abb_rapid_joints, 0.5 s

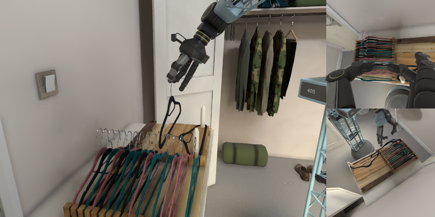R joints -41 56 -86 125 102 61 30, 698 -190 378, 58 -6 -81, -47 -84 -27, 35, tips 0 -31 158, 30 100 175, 0 28 160, -30 98 175. Torso joints 636. Base. Camera 948 653 541, -23 -93 -30, -97 25 -1
MoveAbsJ [-41.4,55.7,-85.8,124.8,101.7,61.3,29.5], vmax, fine, tool0;
g_MoveTo 35.5;
Set_thumb [0.0,-30.8,158.1];
Set_index [30.3,99.7,174.8];
Set_middle [0.0,28.0,160.2];
Set_ring [-30.3,98.2,175.2];
Set_torso [636.1];
Set_base [0.0,0.0,0.0];

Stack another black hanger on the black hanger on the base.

MoveAbsJ [-28.8,51.6,-88.1,129.8,94.4,69.8,15.5], vmax, fine, tool0;
g_MoveTo 20.9;
Set_thumb [0.0,-24.3,155.5];
Set_index [30.3,99.5,174.9];
Set_middle [0.0,17.7,156.1];
Set_ring [-30.3,98.5,175.1];
Set_torso [634.9];
